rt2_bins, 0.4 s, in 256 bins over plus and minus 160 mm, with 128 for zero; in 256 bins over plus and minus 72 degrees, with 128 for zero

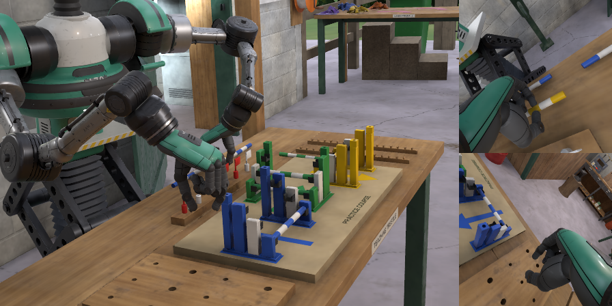R 640 -165 964, -1 0 -100, 77 64 -1, 12, tips 15 28 124, 15 66 125, 6 43 74, -10 40 66, -21 39 60. L 239 267 828, 0 0 -100, 95 30 0, 0, tips 18 -35 106, 19 -57 107, 6 -44 66, -10 -41 59, -21 -40 53. Base. Camera 1338 -812 1345, -67 68 -30, 73 68 -6

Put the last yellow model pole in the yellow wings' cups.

0 128 128 128 128 128 128 224 128 128 128 128 128 128 128 128 128 128 128 128 128 128 128 161 146 179 129 128 172 255 128 128 128 128 128 128 128 127 125 128 127 126 128 127 127 128 128 128
